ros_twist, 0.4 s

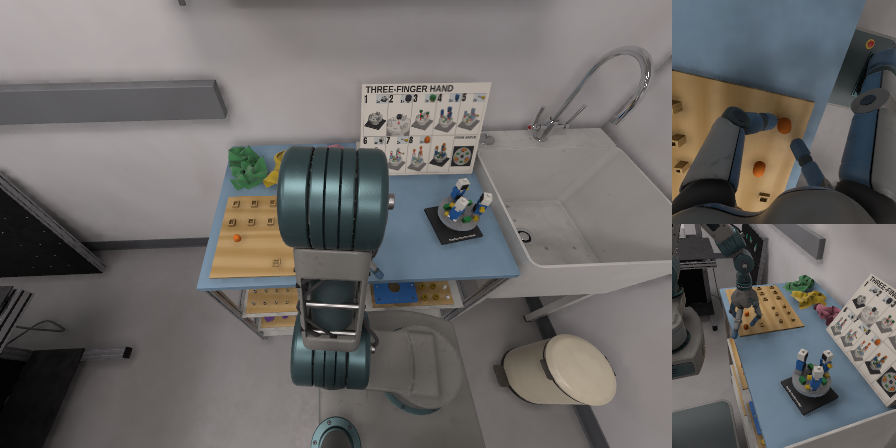R 351 140 45, 1 0 -100, -85 53 -1, 33, tips 0 -26 158, 124 0 138, 0 26 157, -124 0 138. Base. Head -2 57. Camera 10 161 731, 55 -2 -83, -3 -100 0

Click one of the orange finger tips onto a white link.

twist: {linear: {x: 0.002, y: -0.001, z: -0.037}, angular: {x: 0.02, y: 0.00, z: 0.00}}
gripper: {position: 0.033}
thumb: {thumb_x: 0.000, thumb_y: 0.000, thumb_z: 0.000}
index: {index_x: 0.000, index_y: 0.000, index_z: 0.000}
middle: {middle_x: 0.000, middle_y: 0.000, middle_z: 0.000}
ring: {ring_x: 0.000, ring_y: 0.000, ring_z: 0.000}
cmd_vel: {linear: {x: 0.000, y: 0.000}, angular: {z: 0.000}}
head: {pan: 0.00, tilt: 0.00}
